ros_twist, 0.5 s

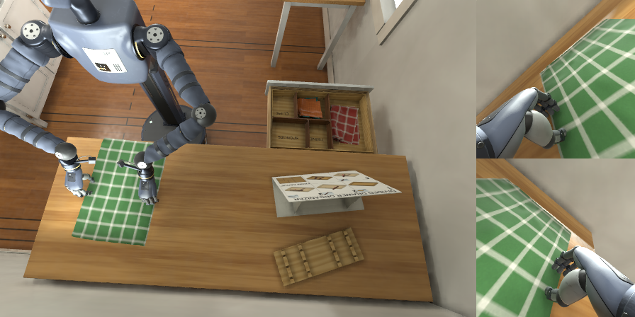R 577 -157 163, 2 0 -100, 100 -8 2, 36, tips 15 21 125, 21 73 125, 4 73 125, -12 73 122, -27 75 110. L 601 136 163, 1 0 -100, -100 9 -1, 36, tips 15 -21 124, 21 -72 125, 4 -73 125, -12 -73 122, -28 -75 109. Base. Camera 746 539 1202, -30 0 -95, -3 100 1

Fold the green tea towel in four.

right_twist: {linear: {x: 0.001, y: 0.000, z: -0.010}, angular: {x: 0.00, y: 0.00, z: 0.00}}
right_gripper: {position: 0.035}
right_thumb: {thumb_x: 0.001, thumb_y: 0.006, thumb_z: 0.001}
right_index: {index_x: 0.000, index_y: -0.006, index_z: -0.001}
right_middle: {middle_x: 0.001, middle_y: -0.005, middle_z: 0.001}
right_ring: {ring_x: 0.000, ring_y: -0.005, ring_z: 0.000}
right_little: {little_x: 0.000, little_y: -0.004, little_z: 0.000}
left_twist: {linear: {x: 0.001, y: 0.000, z: -0.008}, angular: {x: 0.00, y: 0.00, z: 0.00}}
left_gripper: {position: 0.034}
left_thumb: {thumb_x: 0.000, thumb_y: -0.005, thumb_z: 0.000}
left_index: {index_x: 0.000, index_y: 0.005, index_z: 0.000}
left_middle: {middle_x: 0.000, middle_y: 0.005, middle_z: 0.000}
left_ring: {ring_x: 0.000, ring_y: 0.006, ring_z: 0.000}
left_little: {little_x: 0.000, little_y: 0.006, little_z: 0.001}
cmd_vel: {linear: {x: 0.000, y: 0.000}, angular: {z: 0.000}}
